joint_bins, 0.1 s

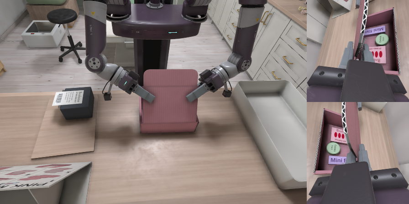R joints 8 16 80 51 -97 -59 -4, 499 -59 973, 30 81 -50, 82 5 58, 9. L joints 13 39 35 89 -91 -60 -22, 497 91 970, 32 -82 -48, -82 2 -58, 24. Torso joints 771. Base. Camera 927 -103 1446, -65 9 -76, 8 100 5

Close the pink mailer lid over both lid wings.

128 128 128 128 128 128 128 1 128 128 128 128 128 128 128 64 128 128 128 128
